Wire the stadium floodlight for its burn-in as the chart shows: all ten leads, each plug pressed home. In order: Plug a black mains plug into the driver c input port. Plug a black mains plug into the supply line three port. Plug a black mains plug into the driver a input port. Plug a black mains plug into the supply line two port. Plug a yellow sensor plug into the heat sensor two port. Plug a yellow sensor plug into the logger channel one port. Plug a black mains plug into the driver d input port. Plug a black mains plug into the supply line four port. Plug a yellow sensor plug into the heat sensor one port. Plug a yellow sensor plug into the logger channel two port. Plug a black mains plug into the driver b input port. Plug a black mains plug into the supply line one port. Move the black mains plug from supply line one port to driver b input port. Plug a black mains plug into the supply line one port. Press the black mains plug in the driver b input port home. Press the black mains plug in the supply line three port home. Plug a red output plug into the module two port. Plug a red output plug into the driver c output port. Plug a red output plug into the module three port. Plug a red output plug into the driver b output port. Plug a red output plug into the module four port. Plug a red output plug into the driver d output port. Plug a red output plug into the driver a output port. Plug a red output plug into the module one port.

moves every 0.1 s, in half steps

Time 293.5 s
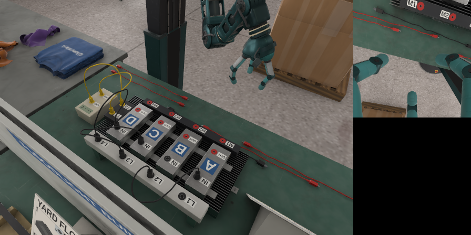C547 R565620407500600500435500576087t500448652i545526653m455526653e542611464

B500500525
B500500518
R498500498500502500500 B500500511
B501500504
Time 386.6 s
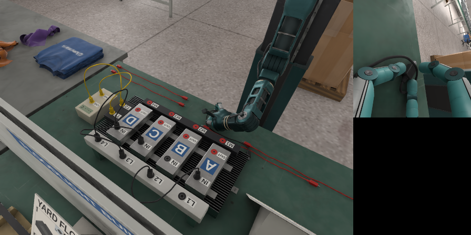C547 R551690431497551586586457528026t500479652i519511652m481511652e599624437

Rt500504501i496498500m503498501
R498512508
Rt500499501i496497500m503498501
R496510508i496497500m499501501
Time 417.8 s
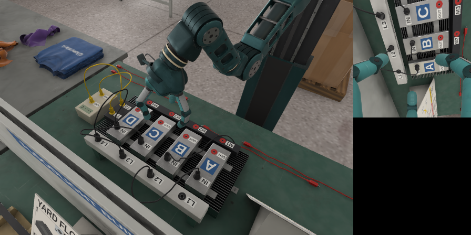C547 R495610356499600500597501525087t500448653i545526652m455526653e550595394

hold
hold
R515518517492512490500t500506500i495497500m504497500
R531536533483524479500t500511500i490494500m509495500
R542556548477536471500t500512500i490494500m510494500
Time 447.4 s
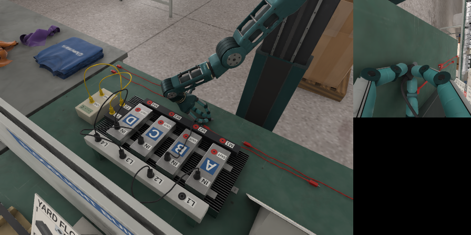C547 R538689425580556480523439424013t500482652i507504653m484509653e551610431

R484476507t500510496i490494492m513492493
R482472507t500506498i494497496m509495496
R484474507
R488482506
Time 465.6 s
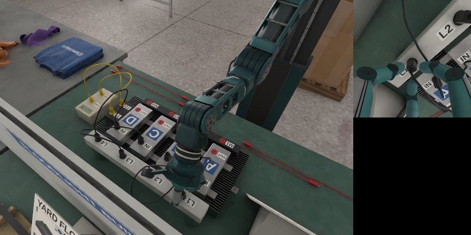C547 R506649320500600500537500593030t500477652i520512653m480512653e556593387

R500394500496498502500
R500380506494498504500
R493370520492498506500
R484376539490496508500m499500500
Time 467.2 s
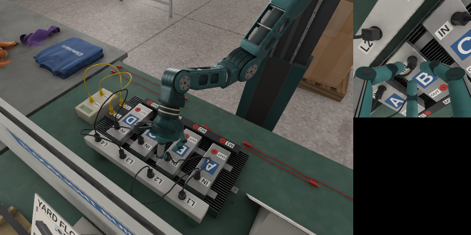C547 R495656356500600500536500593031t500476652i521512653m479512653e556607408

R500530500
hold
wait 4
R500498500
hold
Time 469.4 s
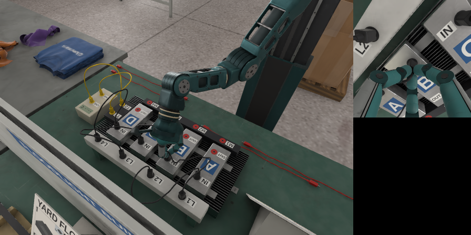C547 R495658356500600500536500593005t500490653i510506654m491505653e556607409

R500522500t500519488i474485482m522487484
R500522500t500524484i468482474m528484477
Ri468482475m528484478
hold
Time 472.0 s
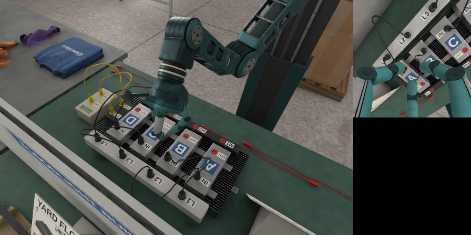C547 R494614343494600496535505593030t500477652i520512653m480512653e547594396

R506484446506496488500
R503494470504498492500
hold
hold
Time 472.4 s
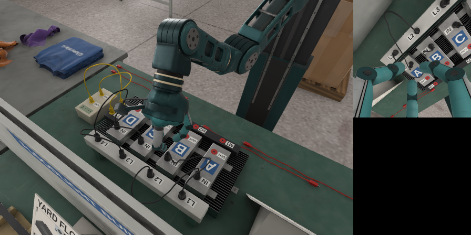C547 R495612336501600500534499594030t500477652i520512653m480512653e545586390

hold
R500500500
hold
hold
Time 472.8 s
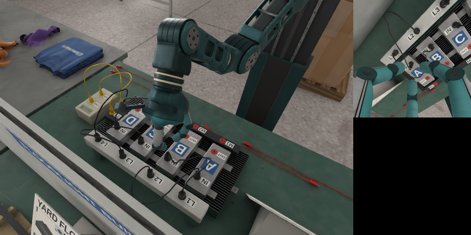C547 R495612336500600500534500594030t500477652i520512653m480512653e545586390

R500502498
hold
hold
hold
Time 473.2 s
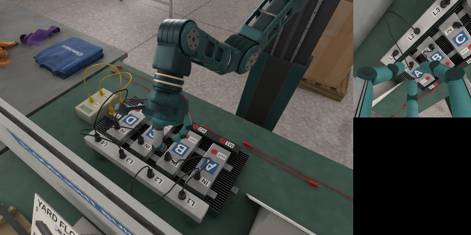C547 R495613335500600500534500594030t500477652i520512653m480512653e545586390

B495500500
B482500500
B466500501
B453500501
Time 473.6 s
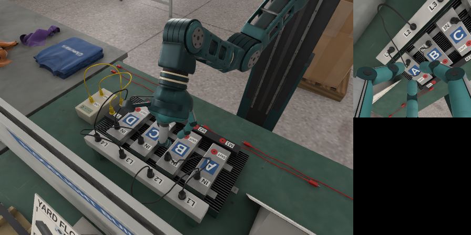C547 R498614339501600501534499594030t500477652i520512653m480512653e549586396

B448500501
B450500501
B460500501
B475500501
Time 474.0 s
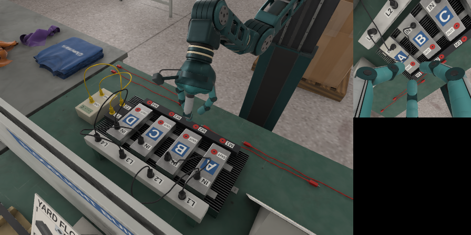C547 R512611359500600499534501594030t500477652i520512653m480512653e560586412

B492500498
B500500492
B502500482
B500500471
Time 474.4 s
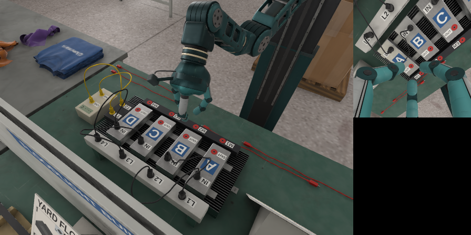C547 R509613360500600500536500593030t500477652i520512653m480512653e560586415

R502494510 B500500461
B500500452
B500500443
R496502498 B500500436
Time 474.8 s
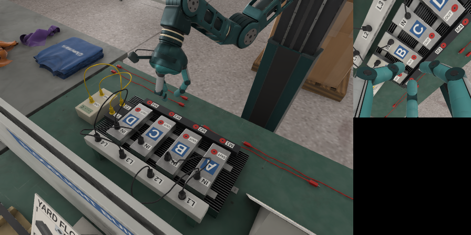C547 R493612381500600500550500587030t500477652i520512653m480512653e553586424

B500500430
R498502500500502500500 B500500425
B500500420
R502498504 B500500417
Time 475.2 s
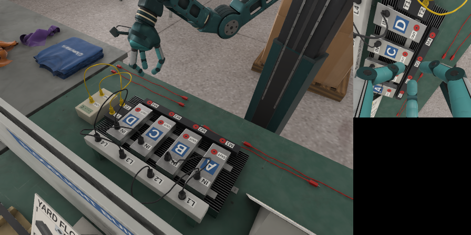C547 R475613413500600500568500573030t500477652i520512653m480512653e543586441

B500500416
R500500500 B500500415
B500500416
B500500418
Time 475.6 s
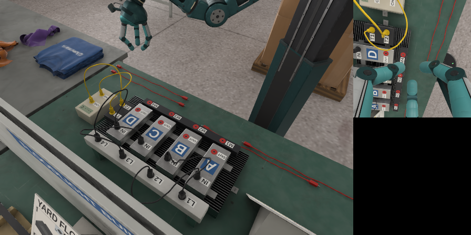C547 R464613451500600500584500555030t500477652i520512653m480512653e537586463

B500500422
B500500427
B500500432
B500500439
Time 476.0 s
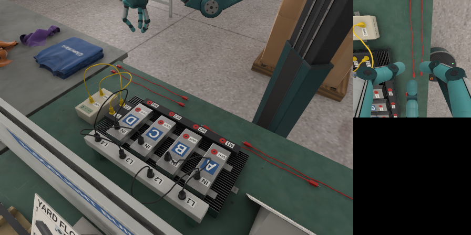C547 R462613482500600499592500538030t500477652i520512653m480512653e536586482

B500500447
R500500496 B500500457
B500500466
B500500476
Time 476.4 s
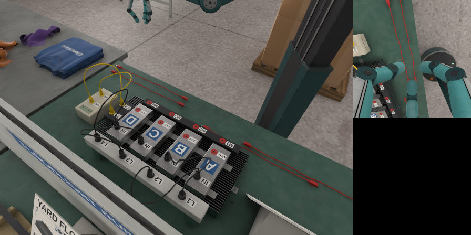C547 R465613505500600499597500525030t500477652i520512653m480512653e538586494

B500500485
R498500496 B502500495
B510500500
B524500502
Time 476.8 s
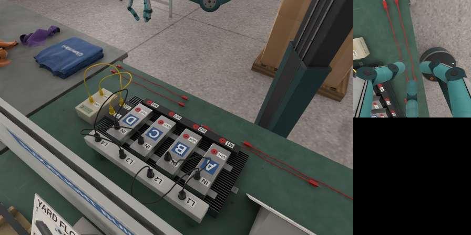C547 R464612507500600500597501523030t500477652i520512653m480512653e537586496

R494502500 B538500501
R488506502500498498500 B549500501
B558500501
B563500502
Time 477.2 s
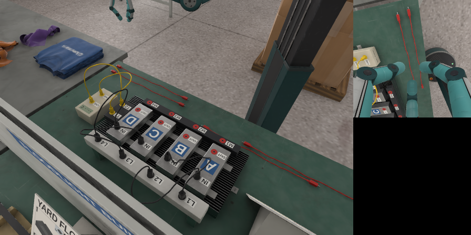C547 R441612508500600500597500524030t500477652i520512653m480512653e518586497

B565500502
R502500498 B563500502
B558500502
B550500501
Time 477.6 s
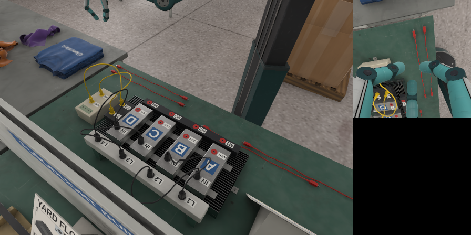C547 R415613507500600500597500525030t500477652i520512653m480512653e492586497

B538500501
R506496500 B525500501
hold
B502500505
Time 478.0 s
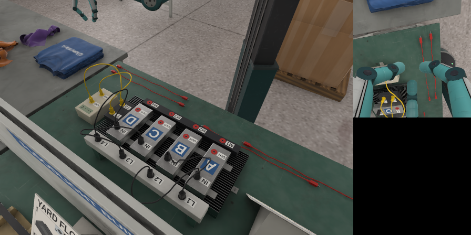C547 R406613507501600500597499525030t500477652i520512653m480512653e480586497

B499500513
B499500524
B499500535
R492504496 B500500544
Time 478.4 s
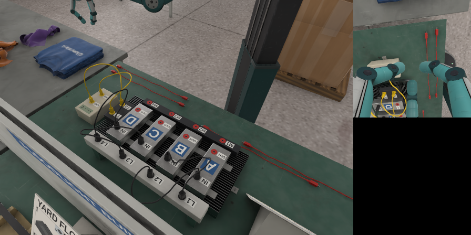C547 R406612495500600500595500532030t500477652i520512653m480512653e480586492

B501500553
B500500560
R504498498 B500500568
R504498498 B500500573
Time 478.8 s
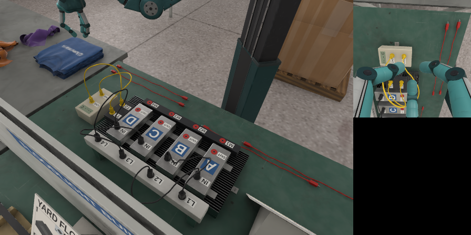C547 R405612465500600500587500549030t500477652i520512653m480512653e478586476

B500500578
B500500581
B500500584
R500500498 B500500585
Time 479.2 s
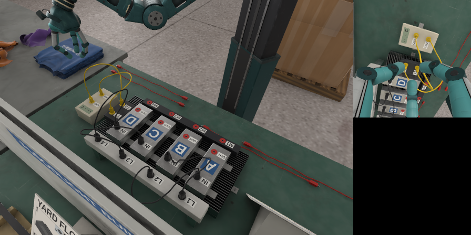C547 R413613426500600500573500568030t500477652i520512653m480512653e481586455

B500500585
B500500583
B500500580
B500500575
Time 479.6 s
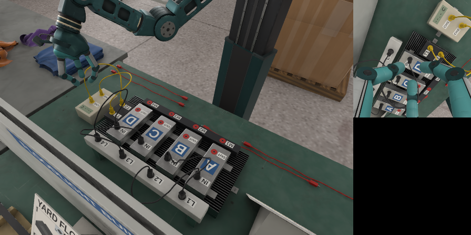C547 R430613391500600500555500583030t500477652i520512653m480512653e490586435

R500500502 B500500570
B500500563
B500500556
R500500502 B500500547
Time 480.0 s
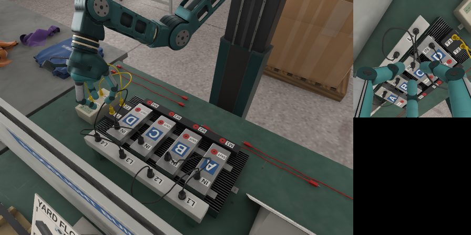C547 R447613368500600500540500592030t500477652i520512653m480512653e499586420

B500500539
R498500502 B500500529
B500500518
R498500502 B500500508
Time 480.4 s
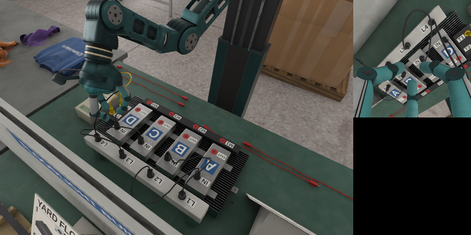C547 R456613359500600500533500594030t500477652i520512653m480512653e505586414

R498500504
hold
hold
hold
hold
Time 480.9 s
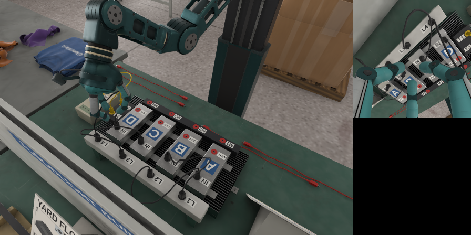C547 R456613359500600500533500595030t500477652i520512653m480512653e505586415

R504528488500496500500t500499500
R507558478500494500500
R509580478500492500500
R507584482500494502500
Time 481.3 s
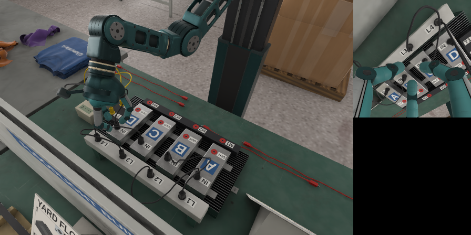C547 R457622356500600500529500596030t500476652i520512653m480512653e507589415

R504588490
R502588496
R500586500
R500582500
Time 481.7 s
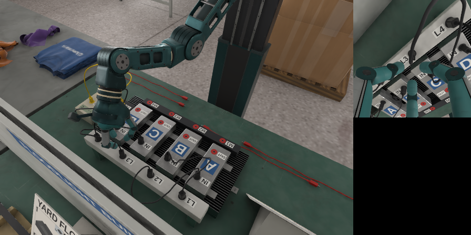C547 R457641355500600501528499596030t500476652i520512653m480512653e510593416

R500568502
R500550502
R500526500
R500510500
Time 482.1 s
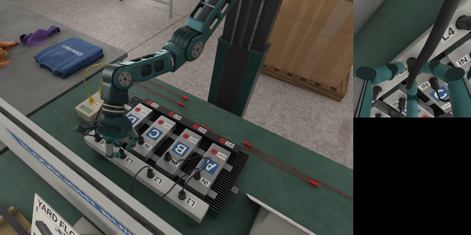C547 R457652355500600500528500596030t500476652i520512653m480512653e510594417

hold
hold
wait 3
R500502500
R500504500
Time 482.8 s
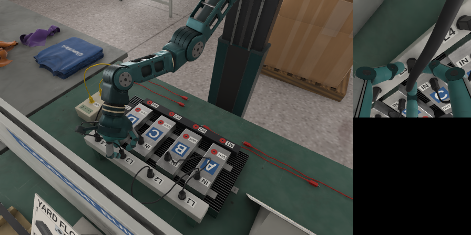C547 R457652355500600500528500596030t500476652i520512653m480512653e511594417

R500504500500498500500
hold
R498500498
hold
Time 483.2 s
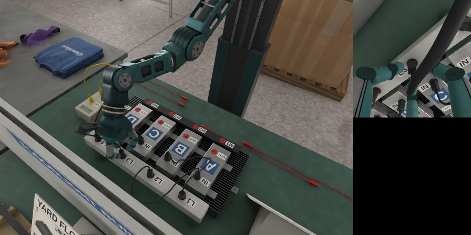C547 R457653355500600500527500596030t500476652i520512653m480512653e510594417

Rt500505500i495497500m505497500
hold
Ri495497500
Rt500505500i495497499m505497499
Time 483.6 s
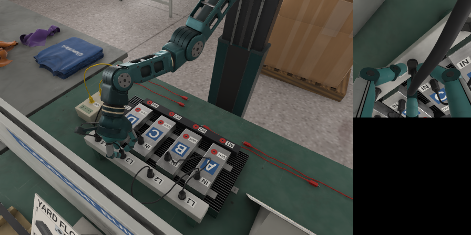C547 R457653355500600500527500596020t500481652i515509653m484509653e510594417

Ri495497500m505497500
Rt500505500i495497500
Rt500505500i496497500m504498500
Rt500505500i495497500m505497500
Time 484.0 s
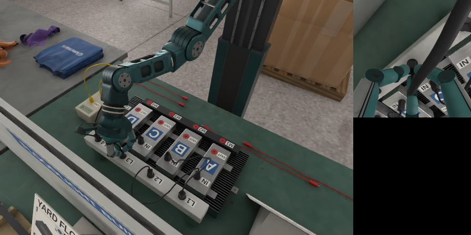C547 R457653355500600500527500596008t500487652i511506653m489506653e510594417

Rt500505500i495497499m505497500
Rt500505500i499499499m502499500
Rt500503500m500500499
Rt500505497i490494495m509495495
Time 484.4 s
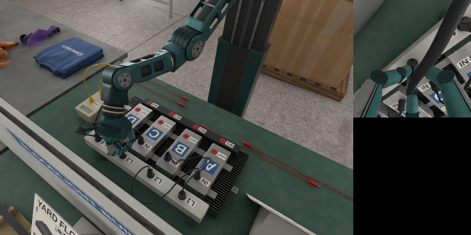C547 R457652355500600500527500596005t500491653i510506653m490506653e510594417

Rt500509494i484491491m515491491
Rt500513492i479488487m519489488
R502502500
hold
hold
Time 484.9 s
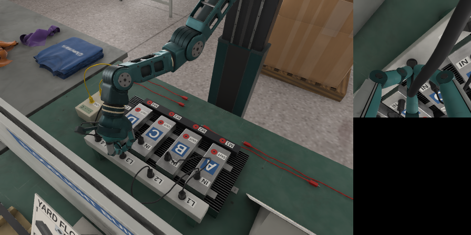C547 R457652355500600500527500596004t500492652i510506654m491505653e510594417

hold
R502504498t500518489i472484480m526485481
R502506496t500521486i469482475m530483476
R502510496i468482475
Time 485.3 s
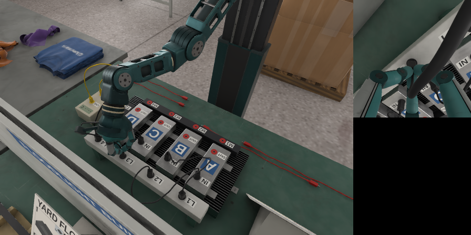C547 R457652355499600500527500596003t500492651i510506654m491505653e510594417

R502514496
Rm531482476
R502514494
hold
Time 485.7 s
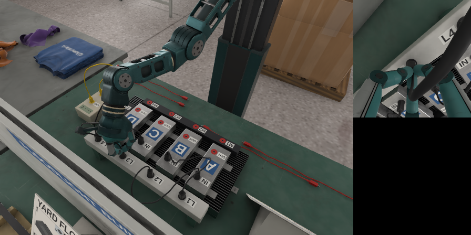C547 R457653355499600501527500596003t500493651i510506654m491505653e510593417

hold
hold
R502518496t500523485i465480471m533481472
R500524498t500524484i465480469m534480470
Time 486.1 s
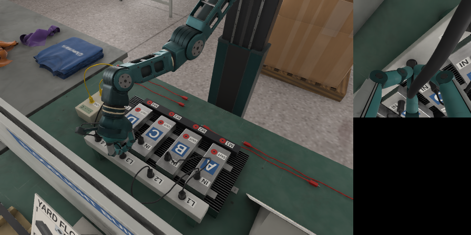C547 R457653355499600500527500596003t500493651i510506654m491505653e510593416

R500530500
R500534500i464479469
hold
hold
